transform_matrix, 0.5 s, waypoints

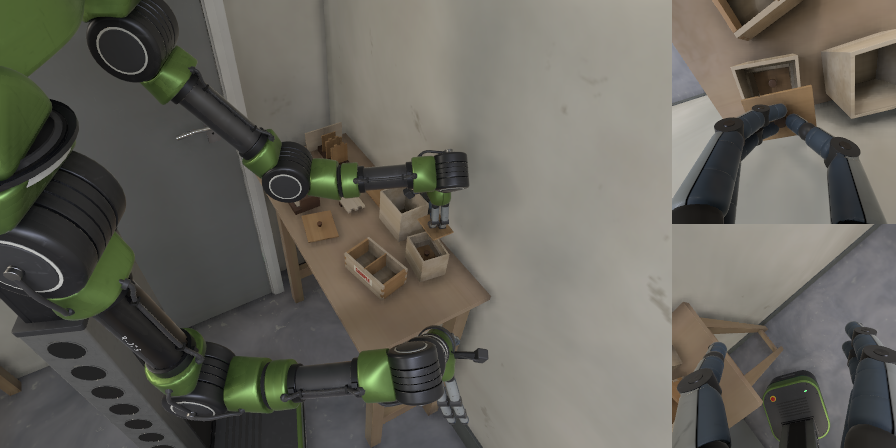R 592 -217 173, 42 0 -91, -23 -97 -11, 126, tips 0 -75 146, 12 74 147, -12 74 147. L 661 205 157, 4 1 -100, 3 100 1, 2, tips 0 11 145, 12 -6 146, -12 -12 146. Base. Camera 360 -572 1005, 4 68 -73, 99 -10 -4
right matrix: 0.878 -0.231 0.420 0.592 -0.254 -0.967 0.000 -0.217 0.406 -0.107 -0.908 0.173; gripper: 0.126; thumb: 0.000 -0.075 0.146; index: 0.012 0.074 0.147; middle: -0.012 0.074 0.147
left matrix: -0.999 0.026 0.045 0.661 0.026 1.000 0.009 0.205 -0.045 0.010 -0.999 0.157; gripper: 0.002; thumb: 0.000 0.011 0.145; index: 0.012 -0.006 0.146; middle: -0.012 -0.012 0.146
base: 0.000 0.000 0.000

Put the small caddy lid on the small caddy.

right matrix: 0.877 -0.230 0.421 0.590 -0.254 -0.967 0.000 -0.217 0.407 -0.106 -0.907 0.173
left matrix: -0.999 0.035 0.001 0.666 0.035 0.999 0.001 0.184 -0.001 0.001 -1.000 0.133; gripper: 0.000; thumb: 0.000 0.007 0.143; index: 0.012 -0.004 0.145; middle: -0.012 -0.006 0.144
